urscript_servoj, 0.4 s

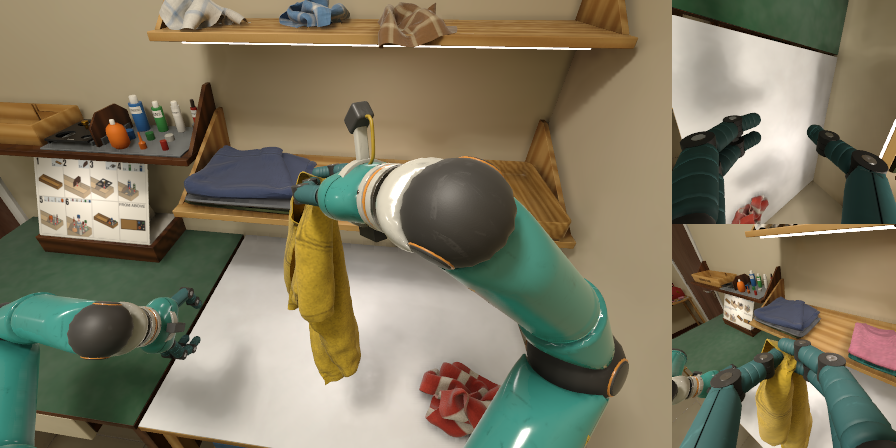R joints 134 67 -23 109 -92 97 -45, 423 -102 1383, 76 53 -37, 57 -82 -1, 0, tips 0 -8 145, 12 2 147, -12 9 145. L joints 100 66 -30 143 -101 115 89, 430 169 1043, 64 -1 -77, 77 0 64, 51, tips 0 34 146, 12 -33 146, -12 -33 147. Torso joints 384. Base. Camera 50 -175 1601, 79 11 -60, 14 -99 -1
servoj([2.3392, 1.1708, -0.3960, 1.8940, -1.6078, 1.6905, -0.7832]) # right
rq_move(255) # right
set_thumb([0.000, -0.008, 0.145]) # right
set_index([0.012, 0.002, 0.147]) # right
set_middle([-0.012, 0.009, 0.145]) # right
servoj([1.7506, 1.1587, -0.5263, 2.5008, -1.7629, 2.0108, 1.5455]) # left
rq_move(152) # left
set_thumb([0.000, 0.034, 0.146]) # left
set_index([0.012, -0.033, 0.146]) # left
set_middle([-0.012, -0.033, 0.147]) # left
set_torso([0.384])
set_base([0.000, 0.000, 0.0000])

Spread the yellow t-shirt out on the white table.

servoj([2.3376, 1.1710, -0.3954, 1.8930, -1.6078, 1.6893, -0.7850]) # right
set_thumb([0.000, 0.005, 0.139]) # right
set_index([0.012, -0.010, 0.141]) # right
set_middle([-0.012, 0.003, 0.143]) # right
servoj([1.7507, 1.1580, -0.5272, 2.4987, -1.7634, 2.0105, 1.5441]) # left
rq_move(153) # left
set_thumb([0.000, 0.035, 0.146]) # left
set_index([0.012, -0.034, 0.146]) # left
set_base([0.003, 0.000, 0.0000])
